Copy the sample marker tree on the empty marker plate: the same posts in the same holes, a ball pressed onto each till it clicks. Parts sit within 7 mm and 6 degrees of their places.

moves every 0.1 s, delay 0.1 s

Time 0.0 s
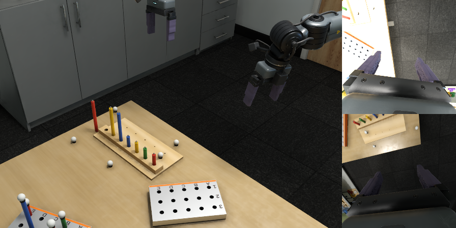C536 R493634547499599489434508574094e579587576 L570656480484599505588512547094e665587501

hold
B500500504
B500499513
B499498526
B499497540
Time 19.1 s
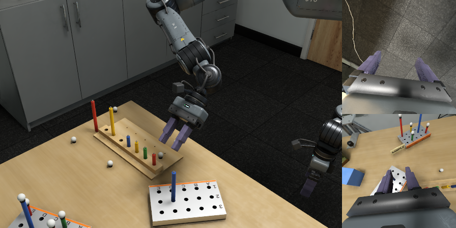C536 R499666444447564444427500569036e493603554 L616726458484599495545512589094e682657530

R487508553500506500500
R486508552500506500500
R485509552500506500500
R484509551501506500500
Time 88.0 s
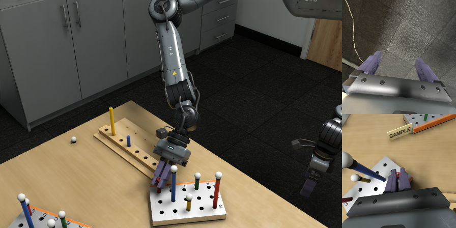C536 R493699431460567437416500554010e497609537 L616726458484599495545512589094e682657530

R499510499
R499509499
R500505500500500500516
R500503500
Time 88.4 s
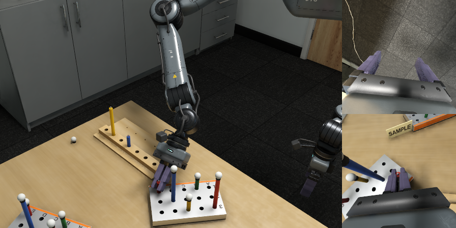C536 R492702431460567437416500554010e498611536 L616726458484599495545512589094e682657530

R500501500
hold
hold
hold
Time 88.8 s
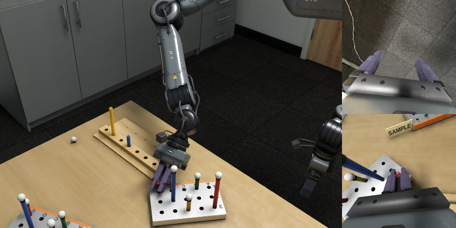C536 R492703431460567438416500554021e498611536 L616726458484599495545512589094e682657530

hold
hold
R502489503500500500510
R503477506500501500500
R502464510500503500500
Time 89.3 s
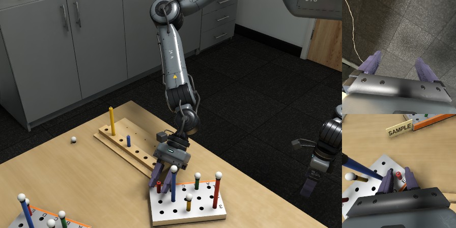C536 R493699432460567438416500554036e497608538 L616726458484599495545512589094e682657530

R502456514499504500500
R501453517499504501500
R498454520500504501500
R492458525500505500500
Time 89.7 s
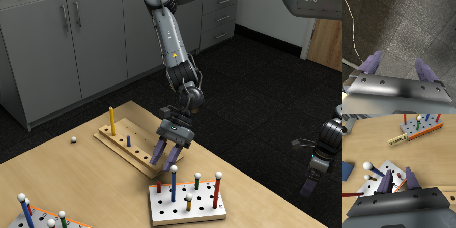C536 R494680439456566439419500559036e491597547 L616726458484599495545512589094e682657530

R484465531499505500500
R475481536499505500500
R469497538500505500500
R465506537500505501500
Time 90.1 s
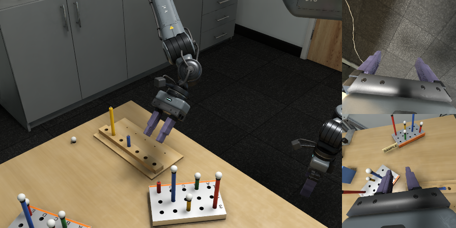C536 R486668453451565442424500565036e488584559 L616726458484599495545512589094e682657530

R463508535499506501500
R461509534499506501500
R459509531499505501500
R458509529500505500500
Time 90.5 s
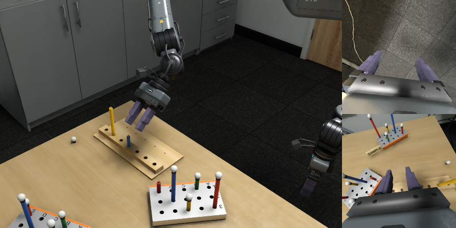C536 R471671467446564446429500570036e488577565 L616726458484599495545512589094e682657530

R456509527500506500500
R455509524499506501500
R454508522499505501500
R453508520500505501500
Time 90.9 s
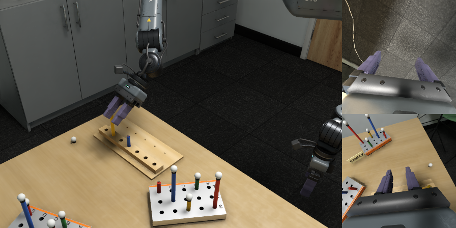C536 R449676481441563450436500577036e488573568 L616726458484599495545512589094e682657530

R452508519500505501500
R453511518500505500500
R455514517499505500500
R461523515499505501500
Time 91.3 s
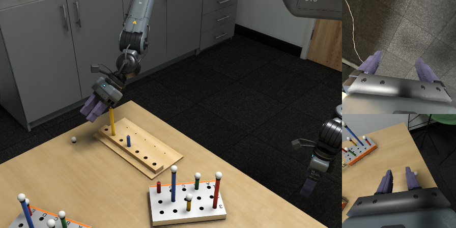C536 R430680489437563454441500581036e488576567 L616726458484599495545512589094e682657530

R468533512500505501500
R479539508500504501500
R489540505500504501500
R496532503e506527485
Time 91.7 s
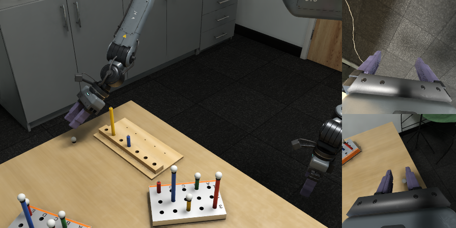C536 R415693494433562458447500585036e489589561 L616726458484599495545512589094e682657530

R500521500
R499509499
R500503501500501500500
hold
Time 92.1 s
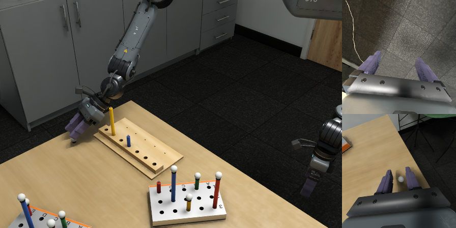C536 R414703495432561460449500586036e491598557 L616726458484599495545512589094e682657530

hold
R500509499
R500517500
R502517500
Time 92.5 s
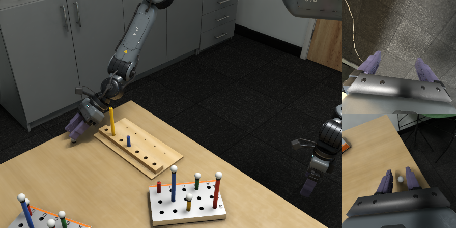C536 R414704495432561460449500586036e491599556 L616726458484599495545512589094e682657530

R501512500
R500507500
hold
hold
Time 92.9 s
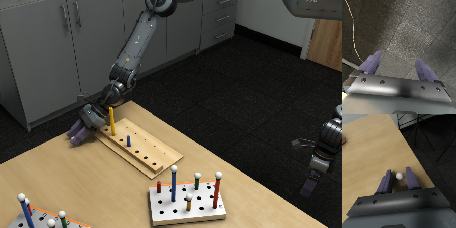C536 R414710495432561460449500586036e493605554 L616726458484599495545512589094e682657530

R500500500500500500464
hold
hold
hold
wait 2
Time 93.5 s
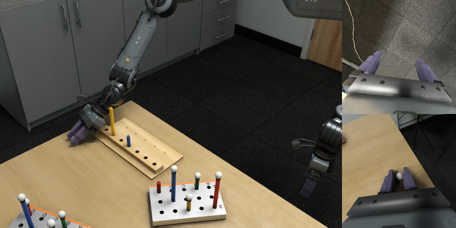C536 R414710495432561460449500586019e493605554 L616726458484599495545512589094e682657530

hold
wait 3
R500488500
R500475500500499500500
R500462499500498500500
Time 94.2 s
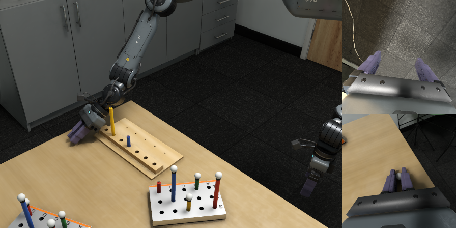C536 R415708495432561460449500586017e492603555 L616726458484599495545512589094e682657530

R502453497500497500500
R505450495500497499500
R508450493500497499500
R514453488500496500500
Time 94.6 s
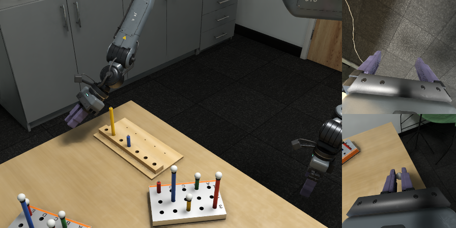C536 R416686493434562457446500584017e488581565 L616726458484599495545512589094e682657530

R521458483500496500500
R530474476500497500500
R537490470500497500500
R540502467500496500500
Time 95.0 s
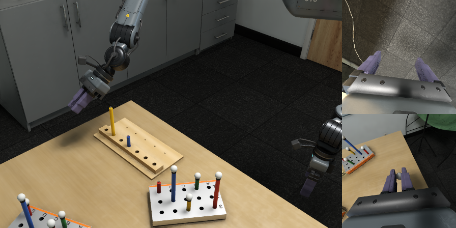C536 R427671485436561454442500581017e488573568 L616726458484599495545512589094e682657530

R540507467500496500500
R540509468500496500500
R541510468500496500500
R541510467499496499500
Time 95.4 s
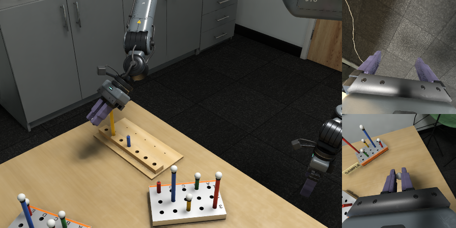C536 R443673472438561451437499578017e488578564 L616726458484599495545512589094e682657530

R541509467500496499500
R541509468500496500500
R540509468500497500500e504522479
R540509468500497500500e505522476
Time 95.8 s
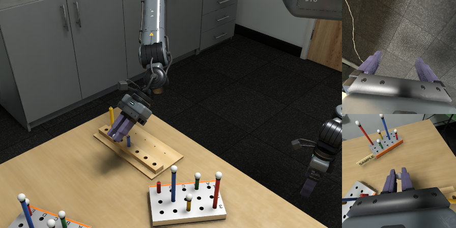C536 R463678455442562447432500574017e489590555 L616726458484599495545512589094e682657530

R540508467500497500500
R541510469500496500500
R540511469500497500500
R536513471500497500500
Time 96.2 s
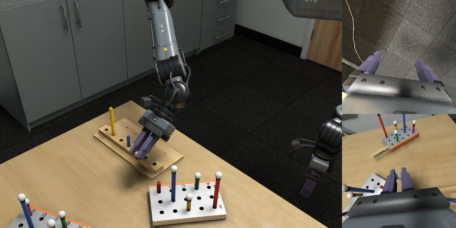C536 R481682441445562444428500570017e492601544 L616726458484599495545512589094e682657530

R531515475
R520516485499498500500
R508515495
R500509500500500500500
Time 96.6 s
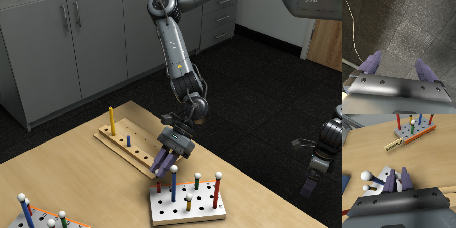C536 R492688431447562442427500568017e496608537 L616726458484599495545512589094e682657530

hold
R500500500
hold
R500501501
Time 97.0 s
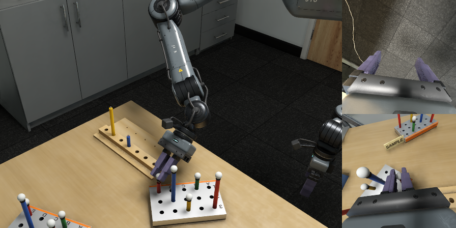C536 R492691431447562442427500568017e497609536 L616726458484599495545512589094e682657530

R499502501
R499503500
R500504500
R501504500
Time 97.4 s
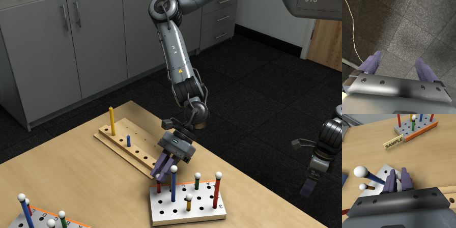C536 R492692431447562442427500568017e497609536 L616726458484599495545512589094e682657530

R500505500
R500506500
hold
hold
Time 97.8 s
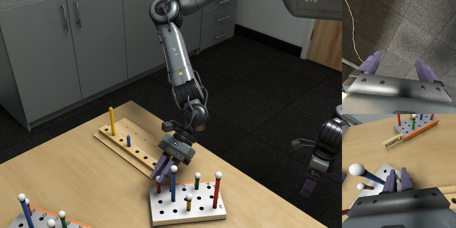C536 R492693431446561442427500568017e498610535 L616726458484599495545512589094e682657530

hold
R501506502
R502509502
R502511503
R503512504
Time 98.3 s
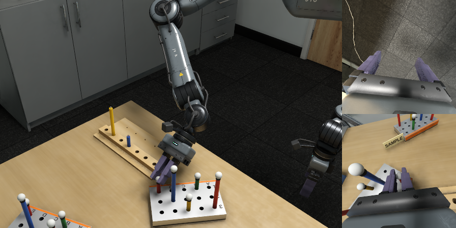C536 R492694431446560441427501568017e498610535 L616726458484599495545512588094e682657530

R503512505
hold
hold
R502506503
R501501502503499499514
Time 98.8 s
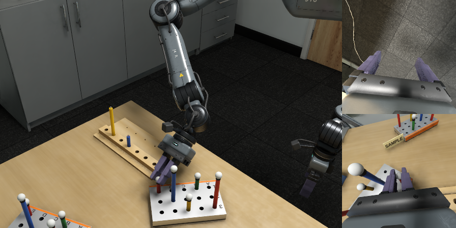C536 R492694431446560441427501568017e498611535 L616726458484599495545512588094e682657530

R501500501
R500500500501500500500
hold
hold
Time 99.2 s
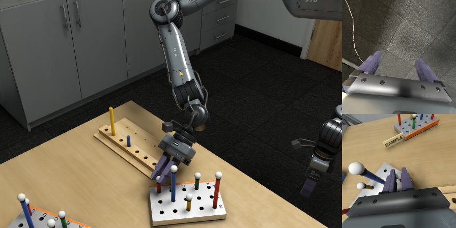C536 R492694431447561442426500568024e498610535 L616726458484599495545512589094e682657530

hold
hold
hold
R505492505500500500514
R510483511500499500500
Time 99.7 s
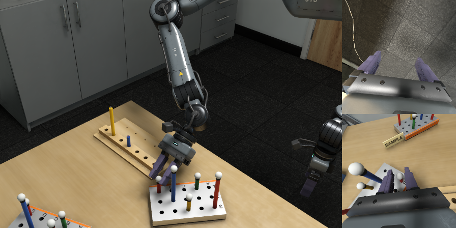C536 R493693432447562442426500568038e498610535 L616726458484599495545512589094e682657530

R514474517501496500500
R518468521501494499500
R520464523501493499500
R520464523501493499500
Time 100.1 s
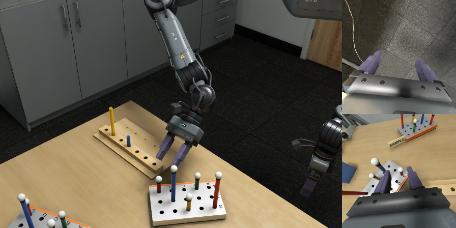C536 R501679441452563439421500561045e492600545 L616726458484599495545512589094e682657530

R514466523501493499500
R508471522501494499500
R505480518501496499500
R505489513501498500500
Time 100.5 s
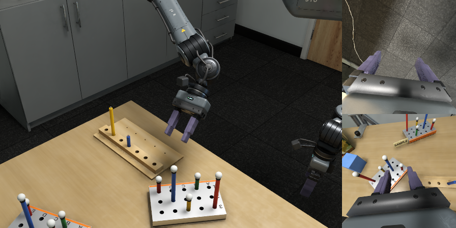C536 R506666450458564436416500554045e488589555 L616726458484599495545512589094e682657530

R503495506
hold
R500500500
hold
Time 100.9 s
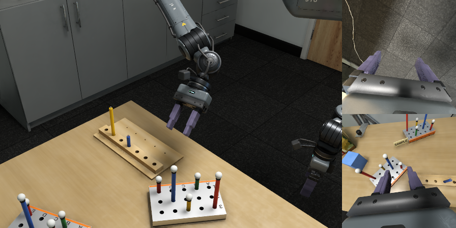C536 R507665452458564436416500554045e488587556 L616726458484599495545512589094e682657530

hold
hold
hold
hold
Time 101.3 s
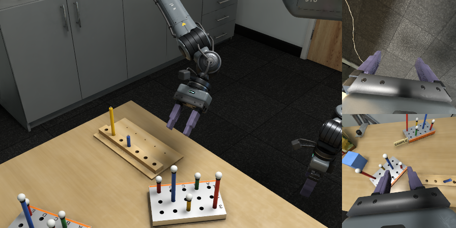C536 R507665452458564436416500554045e488587556 L616726458484599495545512589094e682657530

hold
hold
hold
hold
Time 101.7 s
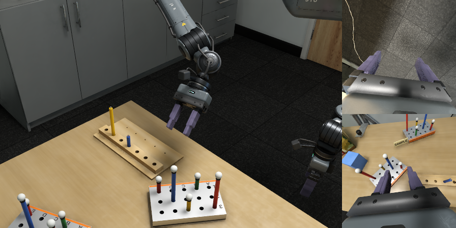C536 R507665452458564436416500554045e488587556 L616726458484599495545512589094e682657530

done
